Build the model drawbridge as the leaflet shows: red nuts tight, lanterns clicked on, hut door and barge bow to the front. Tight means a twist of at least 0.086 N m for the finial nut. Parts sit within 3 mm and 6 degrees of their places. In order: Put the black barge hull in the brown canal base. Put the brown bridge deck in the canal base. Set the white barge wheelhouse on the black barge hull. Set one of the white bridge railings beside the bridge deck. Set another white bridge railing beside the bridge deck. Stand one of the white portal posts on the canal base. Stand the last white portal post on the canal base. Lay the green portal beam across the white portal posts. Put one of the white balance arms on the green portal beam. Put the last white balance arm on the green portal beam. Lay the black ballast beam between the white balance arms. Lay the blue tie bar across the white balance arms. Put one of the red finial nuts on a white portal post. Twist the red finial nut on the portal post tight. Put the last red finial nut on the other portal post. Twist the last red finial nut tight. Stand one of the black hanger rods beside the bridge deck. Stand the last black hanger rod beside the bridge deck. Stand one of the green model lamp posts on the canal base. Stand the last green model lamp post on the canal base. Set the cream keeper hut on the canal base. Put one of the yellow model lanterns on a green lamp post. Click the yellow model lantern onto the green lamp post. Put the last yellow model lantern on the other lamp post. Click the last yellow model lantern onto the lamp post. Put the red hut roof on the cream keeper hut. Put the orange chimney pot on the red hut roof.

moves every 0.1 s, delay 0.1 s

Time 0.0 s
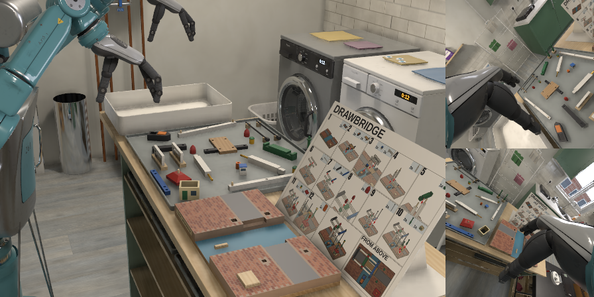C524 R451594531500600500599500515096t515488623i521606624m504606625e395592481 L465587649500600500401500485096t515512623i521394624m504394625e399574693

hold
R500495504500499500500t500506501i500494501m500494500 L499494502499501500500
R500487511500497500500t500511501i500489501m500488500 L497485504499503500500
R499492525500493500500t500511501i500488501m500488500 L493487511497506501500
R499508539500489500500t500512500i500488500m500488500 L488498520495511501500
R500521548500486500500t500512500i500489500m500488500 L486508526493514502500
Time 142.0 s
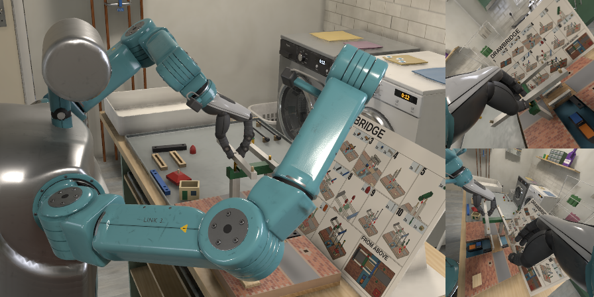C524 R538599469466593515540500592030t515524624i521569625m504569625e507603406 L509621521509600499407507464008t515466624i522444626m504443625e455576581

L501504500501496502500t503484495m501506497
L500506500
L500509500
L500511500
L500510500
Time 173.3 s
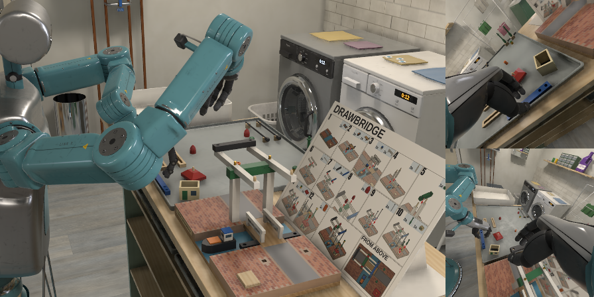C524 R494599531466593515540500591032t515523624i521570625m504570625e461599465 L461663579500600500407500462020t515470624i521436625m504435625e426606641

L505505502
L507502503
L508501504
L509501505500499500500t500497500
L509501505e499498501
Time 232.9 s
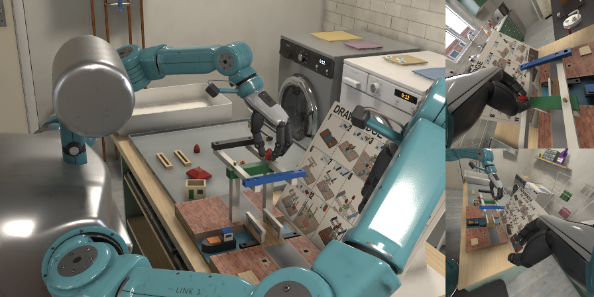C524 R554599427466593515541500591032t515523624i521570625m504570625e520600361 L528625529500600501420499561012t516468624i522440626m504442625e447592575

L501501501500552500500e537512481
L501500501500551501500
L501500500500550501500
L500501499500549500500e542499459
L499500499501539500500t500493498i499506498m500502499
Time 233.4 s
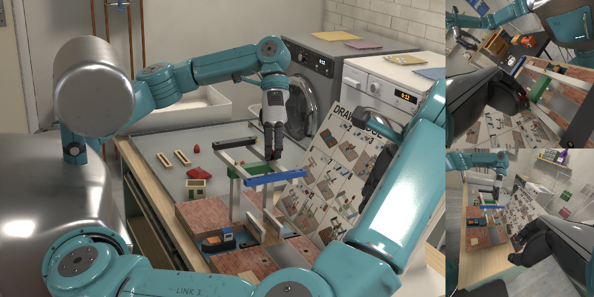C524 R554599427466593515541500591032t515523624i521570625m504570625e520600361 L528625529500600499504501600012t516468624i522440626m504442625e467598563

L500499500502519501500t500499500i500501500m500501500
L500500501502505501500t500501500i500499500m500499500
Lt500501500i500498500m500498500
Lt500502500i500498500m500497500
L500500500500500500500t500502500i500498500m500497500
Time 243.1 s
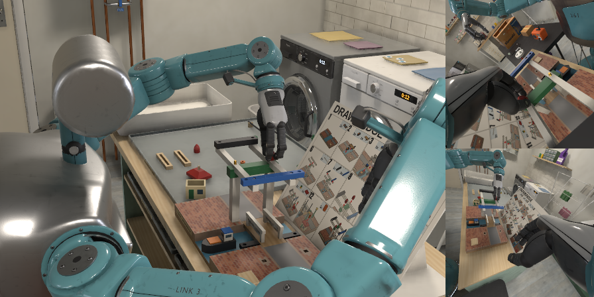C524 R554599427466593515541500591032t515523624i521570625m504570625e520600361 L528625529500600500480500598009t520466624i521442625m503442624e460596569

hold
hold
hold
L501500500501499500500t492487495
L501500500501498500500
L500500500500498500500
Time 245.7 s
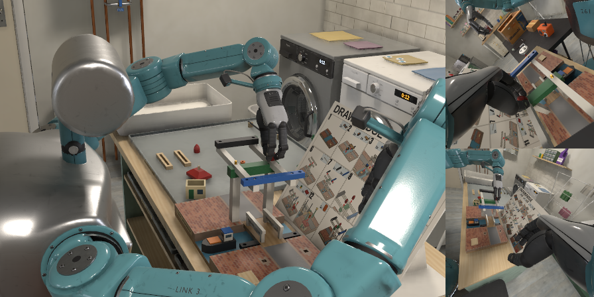C524 R554599427466593515541500591032t515523624i521570625m504570625e520599361 L528625529500600500467500594010t516466624i521442625m504440624e458596570

L501500500500498500500
L501500500500498500500
L500500500500498500500
L500500500500498500500
L500500500500498500500
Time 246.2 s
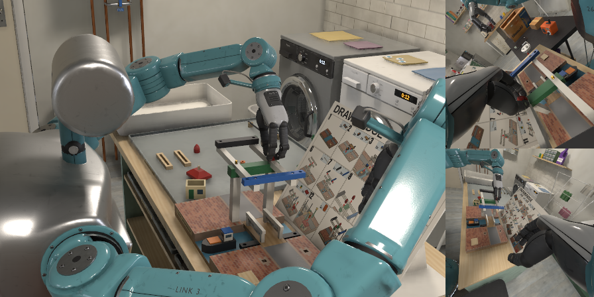C524 R554599427466593516541500591032t515523624i521570625m504570625e520599361 L528625529500600500463500593010t516466624i521442625m504440625e457596571

L500500500500498500500
L500500500500498500500
hold
L500501500500498500500
L500501500500498500500
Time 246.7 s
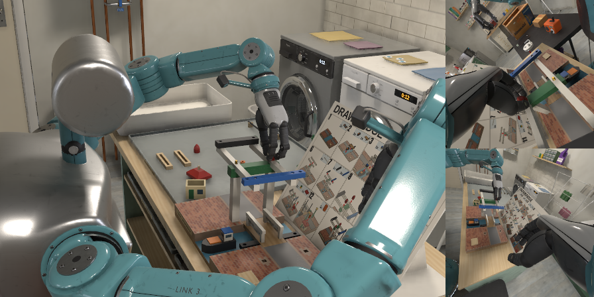C524 R554599427466593515541500591032t515523624i521570625m504570625e520599361 L528625529500600500459500591010t515466624i521443625m504440625e456596571

L500500500500498500500
L501500501500498500500
L500500501500498500500
L500500500500498500500
L500500500500498500500t495487495i499509497
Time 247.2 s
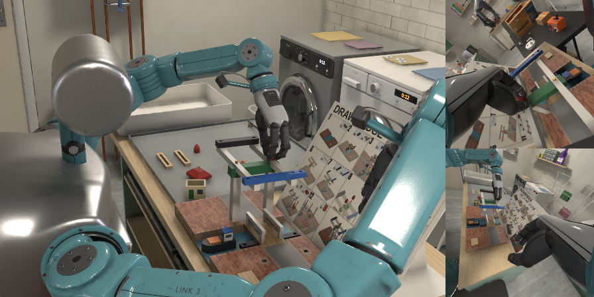C524 R554599427466593516541500591032t515523624i521570625m504570625e520599361 L528625529500600500455500589010t515466624i521443625m504440625e455596572

L500500500500498500500
L500500500500498500500e498496501
L500500500500498500500
L500500500500498500500
L501501500500498500500
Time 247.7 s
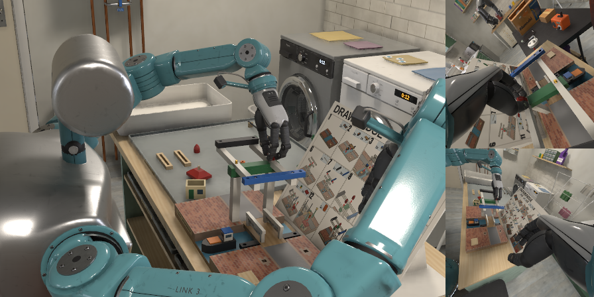C524 R554599427466593516541500591032t515523624i521570625m504570625e520599361 L528625529500600500451500587010t514466624i521443625m504440625e454595572

L501500500500498500500t497490497i500506498m501505498
L500500500t499496499i500502499m500502499
Lt500501500i500499500m500499500
Lt500501500i500498500
Lt500502500i500498500m500498500
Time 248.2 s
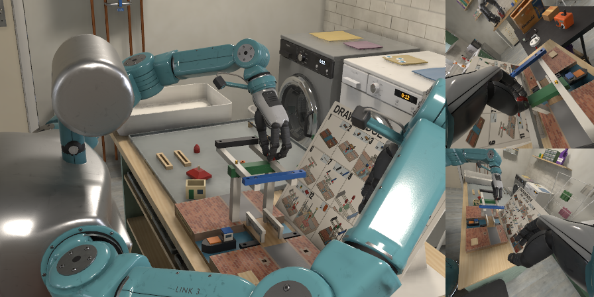C524 R554599427466593515541500591032t515523624i521570625m504570625e520599361 L528625529500600500449500586012t514467624i522442625m503439625e453595573

Lt499502500i500498500m500498500
Lt500504500i499494500m500495500
Lt500504500i499492500
Lt501502500m500498500
Lt501501500i500498500
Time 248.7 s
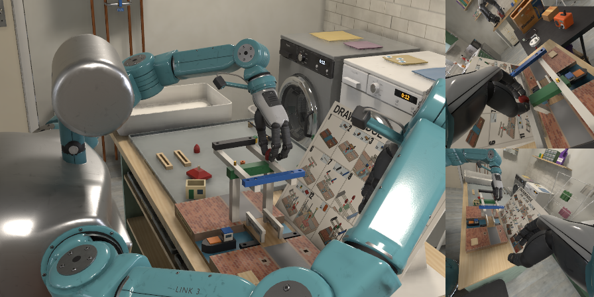C524 R554599427466593515541500591032t515523624i521570625m504570625e520599361 L528625529500600500449500586022t514472624i521436625m503434625e453595573

L500498500t501503500i500498500m501498500
L500489500i500498500m501497500
L500479500
L500472500
L499470501t500501500i500499500
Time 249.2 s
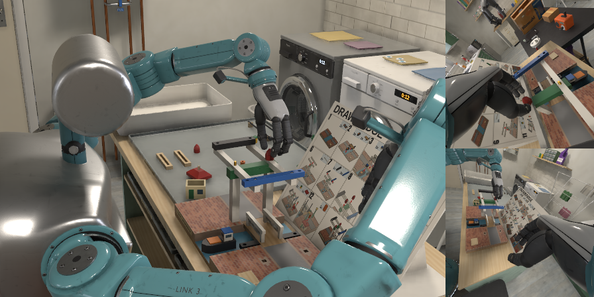C524 R554599427466593515541500591032t515523624i521570625m504570625e520599361 L528621529500600500449500586029t515475624i521432625m504431625e454593572

L496475509500497500500e496488497
L492482519501495500500e488489502
L486497532500492500500
L481510542500489500500
L479517546500487500500
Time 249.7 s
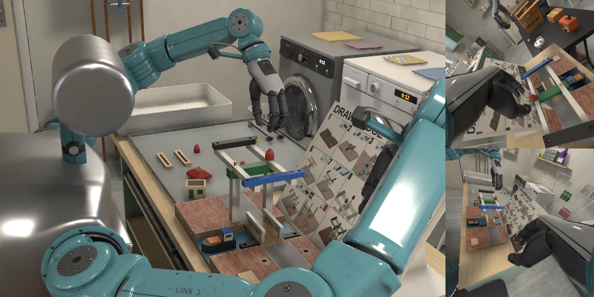C524 R554599426466593516541500591032t515523624i521570625m504570625e520600361 L525610537500600500443500582030t515476624i521431625m504431625e449589572

L479517546500487500500
L479517546500487501500e468513515
L479517546500488501500e469512512
L479517546501488500500e470510509
Re500501500 L479518546501487500500
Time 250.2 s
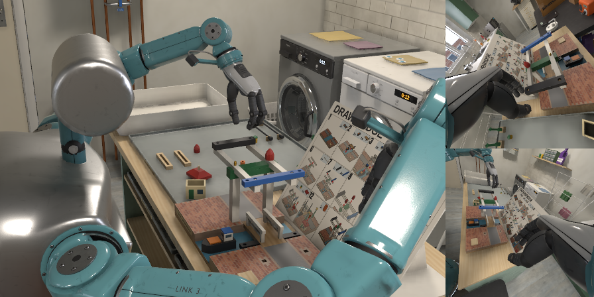C524 R554599427466593516541500591032t515523624i521570625m504570625e520599361 L514619562500600499425500566030t515476624i521431625m504431625e432597582

L480517545500487500500
L479515545500488500500
L479517546501488501500
L480518546501487501500
L479517546500487500500
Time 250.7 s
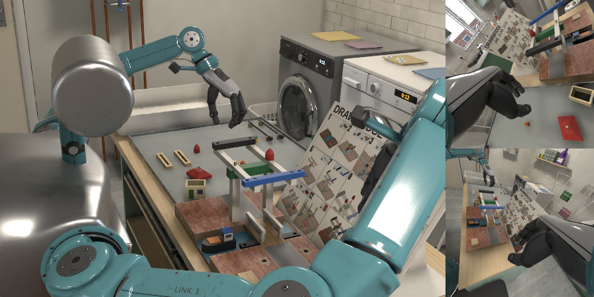C524 R554599427466593516541500591032t515523624i521570625m504570625e520599361 L503629588500600500411500546030t515476624i521431625m504431625e418603586

L479516546500488500500
L479517546501488500500
L480517546501487500500
L479517546500487500500
L480517544500488500500
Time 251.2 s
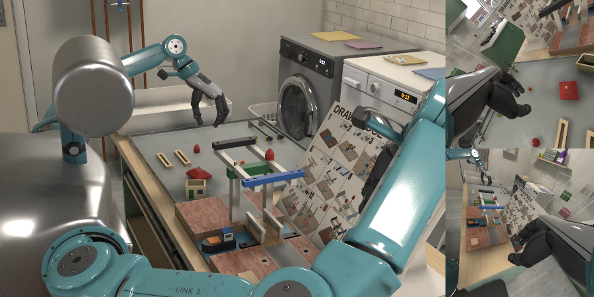C524 R554599427466593516541500591032t515523624i521570625m504570625e520599361 L492638613500600500403500524030t515476624i521431625m504431625e411609587

L483520539501489500500
L486525531501491501500
L492529518e498504500
L497531506e497505500
L499526501e496506500
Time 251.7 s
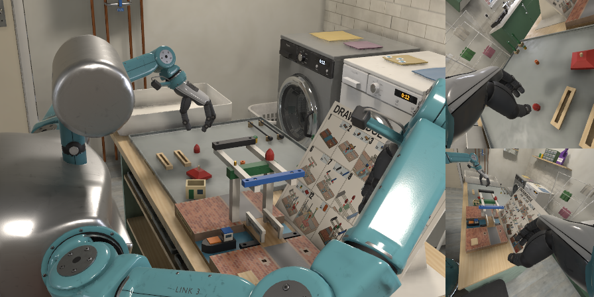C524 R554599427466593516541500591032t515523624i521570625m504570625e520599361 L484651632499600500400499507030t515476624i521431625m504431625e411612587

L500519500
L501510500
L501503499500499499500
hold
L499499500500500500500
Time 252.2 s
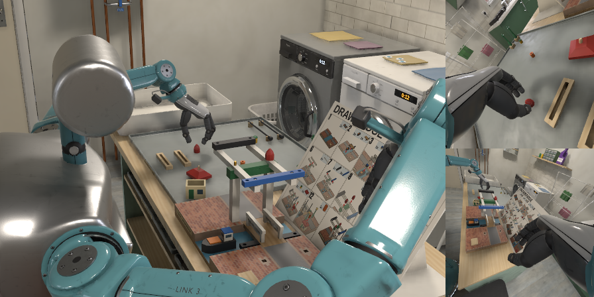C524 R554599427466593515541500591032t515523624i521570625m504570625e520599361 L484659632500600500400500506030t515476624i521431625m504431625e410614587

hold
hold
L501509501
L501517501
L500517501
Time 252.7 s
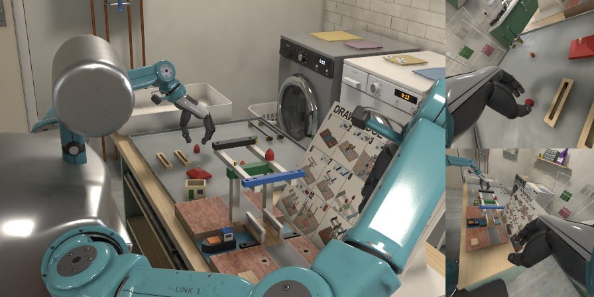C524 R554599426466593516541500591032t515523624i521570625m504570625e520599361 L484661632500600500400500506030t515476624i521431625m504431625e410614587

L500512500
L500507500
hold
L500500500
Lt500498500i500503500m500502500
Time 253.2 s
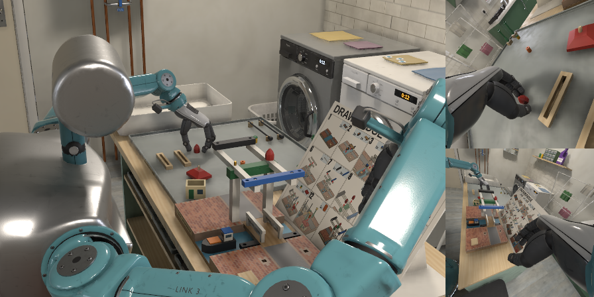C524 R554599427466593515541500591032t515523624i521570625m504570625e520599361 L484666632500600500400500506030t515476624i521431625m504431625e410616587

Lt500496500i500505500m500504500
hold
Lt500496500i500505500m500504500
Lt500497500i500505500m500504500
Lt500497500i500505500m500504500
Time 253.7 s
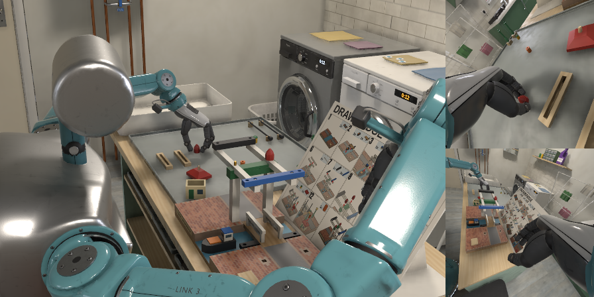C524 R554599427466593515541500591032t515523624i521570625m504570625e520599361 L484666632500600500400500506020t515471624i521437625m505435625e410616587

Lt500497500i500505500m500504500
Lt500497500i500505500m500504500
Lt500501500i500501500m500504500
Lm500502500
Lt500493498i500505498m500500499
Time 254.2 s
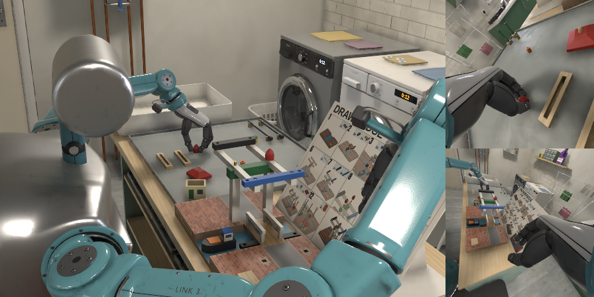C524 R554599427466593515541500591032t515523624i521570625m504570625e520599361 L484666632500600500400500506015t515471625i521441626m504441625e410616587

Lt501486497i500509497m500501499
L500499500t501487497
L500494500m500503499
L500489500t501490497
L500488500i499508497m500504498
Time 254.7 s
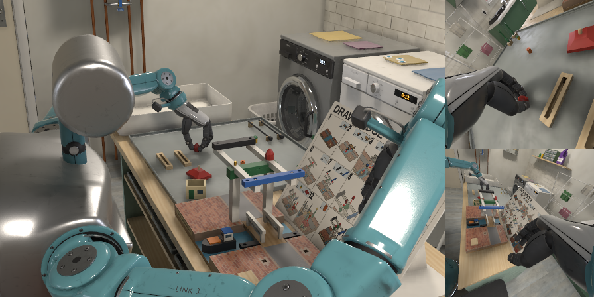C524 R554599427466593515541500591032t515523624i521570625m504570625e520599361 L484665632500600500400500506012t515468624i522442625m504440625e410615587

L500489500
L500493500t501489497i499509497
hold
hold
Lt502488496
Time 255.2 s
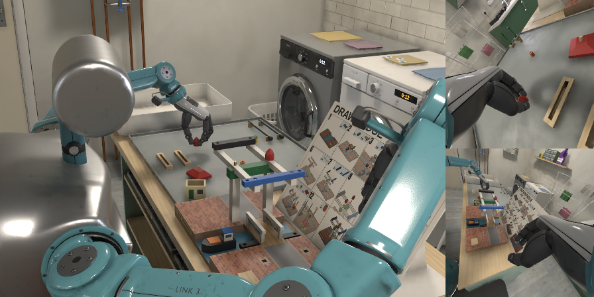C524 R554599427466593515541500591032t515523624i521570625m504570625e520599361 L484661632500600500400500506012t515468624i521443625m504440624e410614587

Lt502487496
Li499509497
hold
Li499510496m500504499
L500498500t502486496
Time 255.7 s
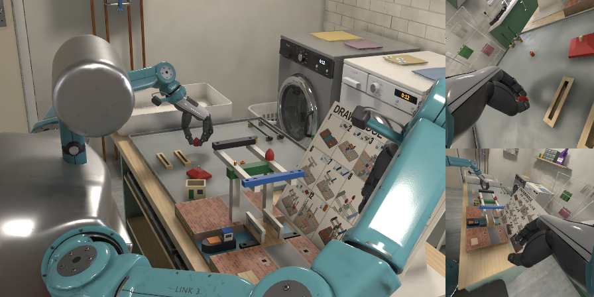C524 R554599427466593515541500591032t515523624i521570625m504570625e520599361 L484661632500600500400500506011t515468624i521442626m504440625e410614587

L500486499
L501472497i499510496
L504462489499498501500
L506458479497496503500
L509463468496495505500
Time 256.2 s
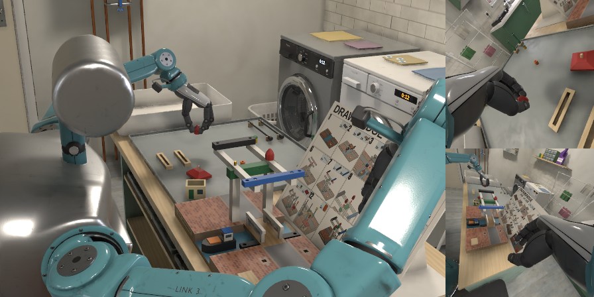C524 R554599427466593515541500591032t515523624i521570625m504570625e520599361 L485648629499600499400499504011t515468624i521443625m504441625e410612587

L512472460495494507500
L513479455494493507500
L513482453493493507500
L513484452493493508500
L513485452494492507500
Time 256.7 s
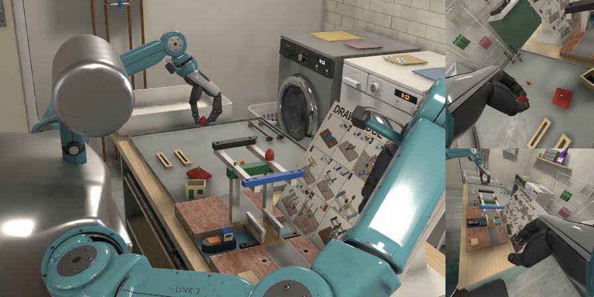C524 R554599427466593515541500591032t515523624i521570625m504570625e520599361 L490634605487598488401486493011t515468624i521443625m504441625e410608587

L513485452494492506500
L512485452495491506500e509481496
L513484452497490504500e508479496
L512483452499489502500e509483496
L512484452501487500500
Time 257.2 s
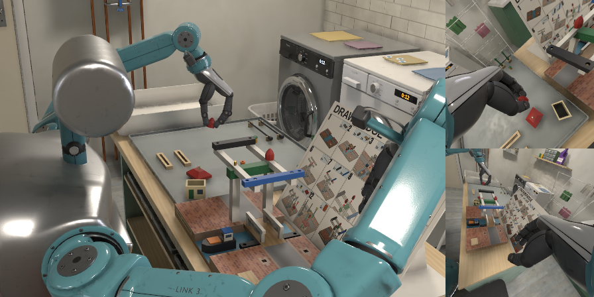C524 R554599427466593515541500591032t515523624i521570625m504570625e520599361 L496626578480596479406475478011t515468624i521443625m504441625e415601585

L512484452503486499500
L511484452505485497500
L510484452506484496500
L510485453507484496500e522471486
L511485453507484496500e526465480
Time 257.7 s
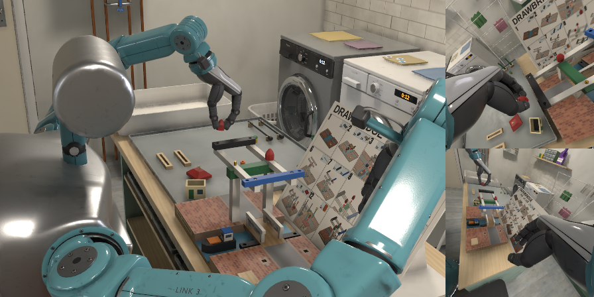C524 R554599427466593515541500591032t515523624i521570625m504570625e520599361 L502617552490598483415482451011t515468624i521443625m504441625e423591582

L511485453507484496500
L510486454507484496500
L510488455507485496500
L510494458507486496500e530470461
L507510471505490498500
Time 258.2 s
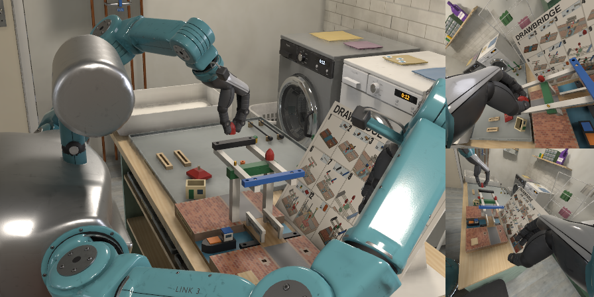C524 R554599427466593515541500591032t515523624i521570625m504570625e520599361 L508610527500600496432497427011t515468624i521443625m504441625e439572567

L503524487502495499500
L501525497
L500519500
L500512500t501486496m501505498
L500508500
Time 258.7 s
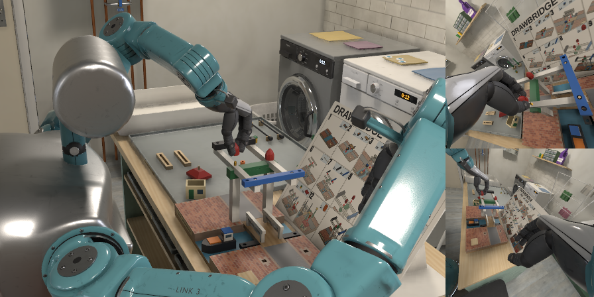C524 R554599427466593515541500591032t515523624i521570625m504570625e520599361 L509620522502600499437501422011t515468624i521443625m504441625e447570560

L500505500
hold
hold
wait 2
L501500499501500502500
L502501497501500504500
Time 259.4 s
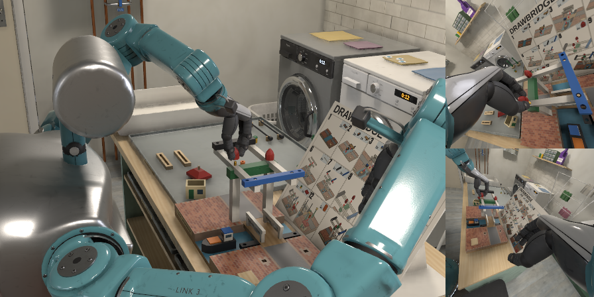C524 R554599427466593515541500591032t515523624i521570625m504570625e520599361 L509622522502600499437501422011t515468624i521443625m505441625e448571561

L502502498501500503500
L500503499
L500505500
L500506500
L500505500
